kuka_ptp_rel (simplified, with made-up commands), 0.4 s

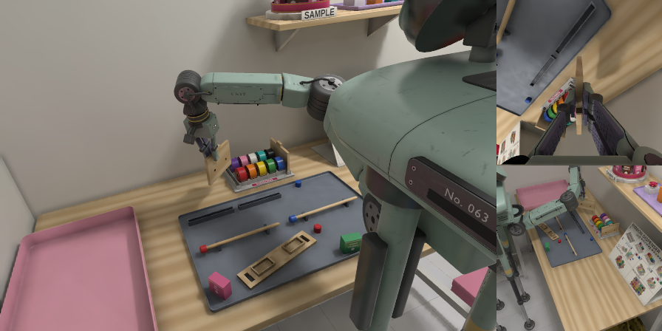R joints 11 109 -87 83 -85 102 -67, 746 260 187, 19 -18 -97, 67 74 0, 9. Torso joints 619. Base. Camera -148 392 668, 83 -23 -51, -30 -95 -7

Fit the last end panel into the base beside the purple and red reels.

PTP_REL {A1 5.41, A2 -1.07, A3 1.71, A4 1.29, A5 -2.28, A6 -4.05, A7 -19.78}
GRIP(0.4)
